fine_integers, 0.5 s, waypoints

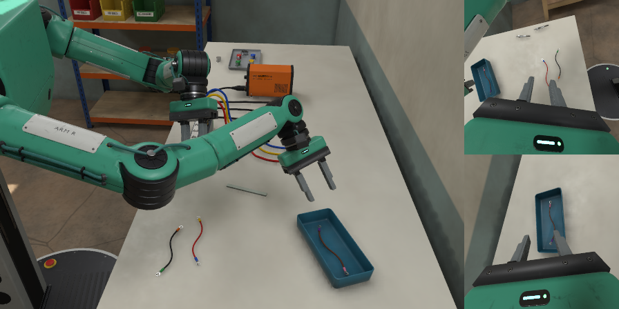R 821 -252 151, 40 -45 -80, -91 -27 -30, 50. L 527 -158 227, -3 -61 -79, -87 41 -28, 32. Camera 529 -988 780, 9 82 -57, 99 -11 0
82133,-25204,15056,22239,-18372,9562,4970,52722,-15818,22693,13282,-23329,7681,3238

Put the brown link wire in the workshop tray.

81630,-24561,15944,22220,-18375,9510,4970,52756,-15815,22678,13286,-23333,7675,3238
